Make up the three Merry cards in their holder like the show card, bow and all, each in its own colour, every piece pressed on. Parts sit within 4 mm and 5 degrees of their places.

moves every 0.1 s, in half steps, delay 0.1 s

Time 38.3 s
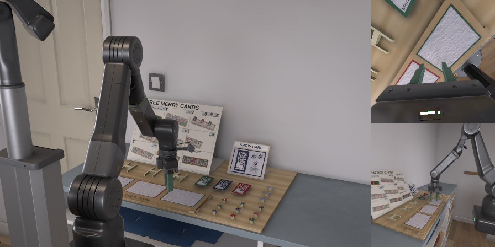C517 R482677612499600500530501405044e452542569

R544510475502478499500
R527508485502484499500
R512508492499490498500
R503510497
R499510498
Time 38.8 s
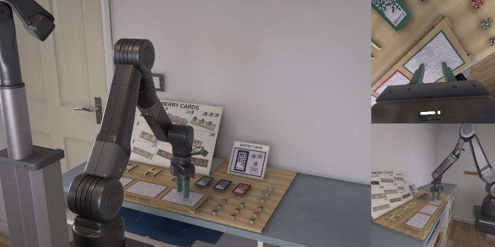C517 R493680606500600500547500412044e459544569

R499508498
R499506498
R499504498
R499502498
hold
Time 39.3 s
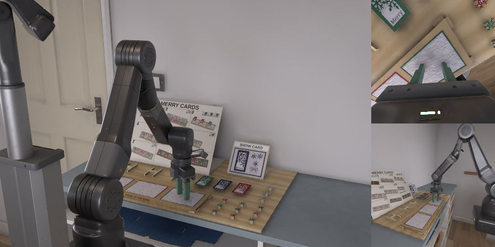C517 R493682606500600500547500412044e459545571

hold
R499492498
R502482499500500500522
R520472504500490500500
R540470510500480500500
R565476517500476500500
R585482521500474500500
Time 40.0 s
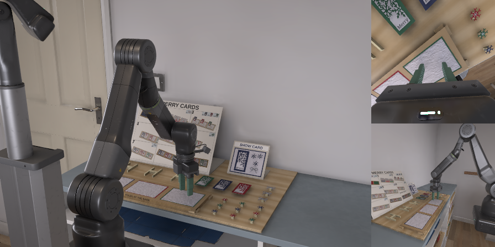C517 R498677608500600500554500416055e460544568

R595486523500474500500
R596490525500474500500
R596496525502474499500
R596500525502476499500
R596504525500476500500
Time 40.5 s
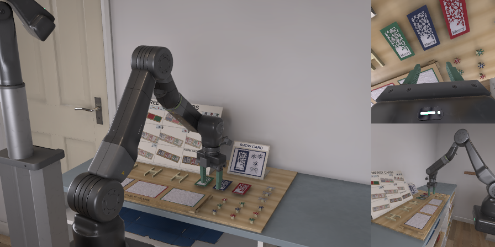C517 R523674614499600500572500431066e473550571

R593510525500474500500
R582514521502474499500
R568512517500476497500
R547508512500480497500
R528508508502486499500
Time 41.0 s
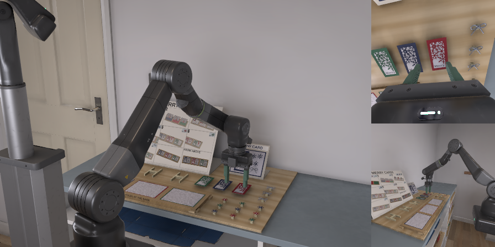C517 R546677621499600500587500450066e487563576

R511504504
hold
hold
hold
R499498498
